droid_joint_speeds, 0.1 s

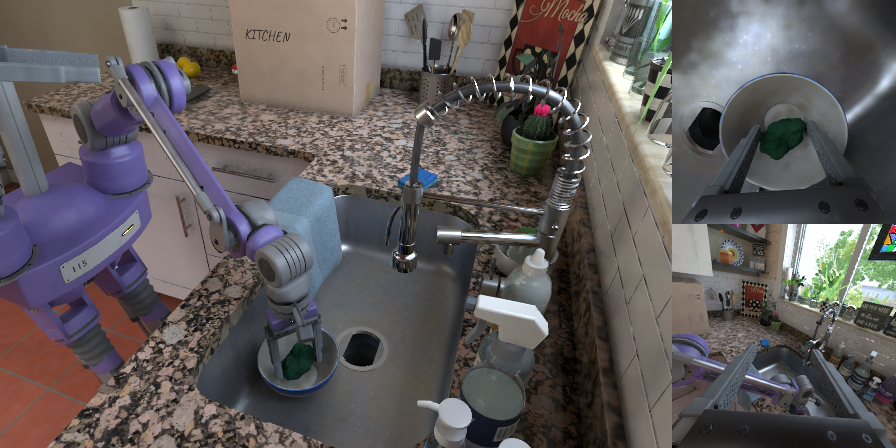R joints 37 -29 87 84 83 83, 361 -159 567, 68 71 -17, 73 -68 6, 80. L joints -24 59 117 -2 81 162, 597 -109 43, 7 -3 -100, -67 -74 -2, 66. Torso joints 315. Camera 844 -571 722, -29 77 -57, 93 36 0

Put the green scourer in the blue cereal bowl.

[0.00, 0.00, 0.00, 0.00, 0.00, 0.00, 0.00, 0.00, 0.00, 0.00, 0.00, 0.00, 0.00, 0.17, 0.000]
